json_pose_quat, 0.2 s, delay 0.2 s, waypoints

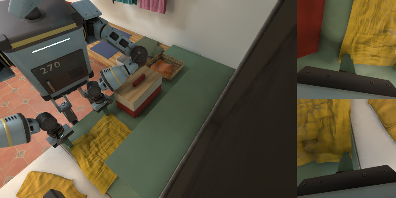R 352 -197 15, 25 4 -97, 14 -99 0, 0. L 321 66 15, 25 3 -97, 15 -99 1, 0. Base. Camera 872 -122 817, -44 45 -78, 70 71 1
{"right": {"position": [0.352, -0.197, 0.015], "rotation": [0.010, -0.990, -0.067, -0.127], "gripper": 0.000}, "left": {"position": [0.321, 0.066, 0.015], "rotation": [0.005, -0.989, -0.073, -0.125], "gripper": 0.000}, "base": [0.000, 0.000, 0.000]}

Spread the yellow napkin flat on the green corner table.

{"right": {"position": [0.333, -0.198, 0.013], "rotation": [0.010, -0.990, -0.067, -0.125]}, "left": {"position": [0.294, 0.070, 0.012], "rotation": [0.006, -0.989, -0.073, -0.125]}}
